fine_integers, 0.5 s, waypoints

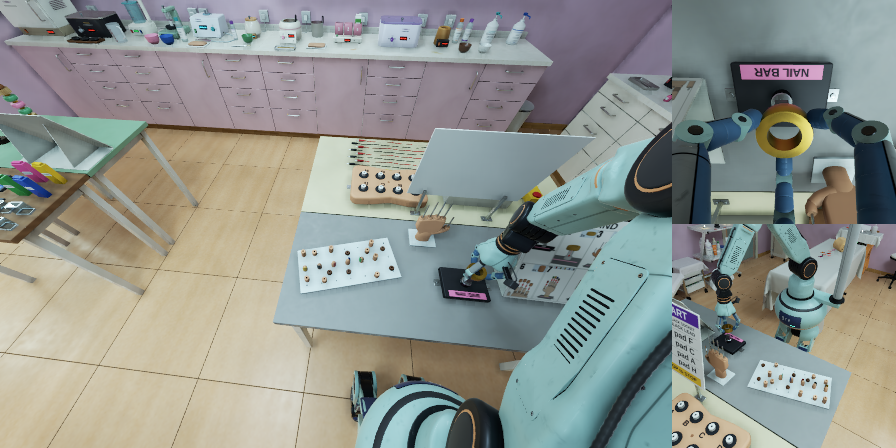R 376 -197 117, 0 0 -100, 51 86 0, 49, tips 0 -32 146, 28 17 146, -28 16 146. Base. Camera 45 216 763, 59 5 -81, 9 -100 0
37634,-19663,11683,-8365,-30248,31,4866,0,-3204,14590,2832,1656,14597,-2773,1626,14577,0,0,0

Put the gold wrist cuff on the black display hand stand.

37526,-19972,9258,-8342,-30201,65,3373,0,-1930,14160,1196,763,14010,-1234,744,13993,-6,12,0
